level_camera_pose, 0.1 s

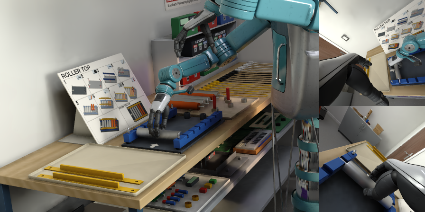R -44 576 1787, -8 99 -12, -47 -15 -87, 28, tips 15 26 124, 21 68 125, 4 69 126. L 99 287 1712, 0 100 0, 100 0 0, 96, tips 15 12 123, 21 -106 124, 4 -106 125. Base. Camera 623, -2 26 97, 100 8 0
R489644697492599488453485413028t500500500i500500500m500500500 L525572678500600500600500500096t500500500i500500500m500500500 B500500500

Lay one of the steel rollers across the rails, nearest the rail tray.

R489644697492599488453485413014t499500500i500499500m500499500
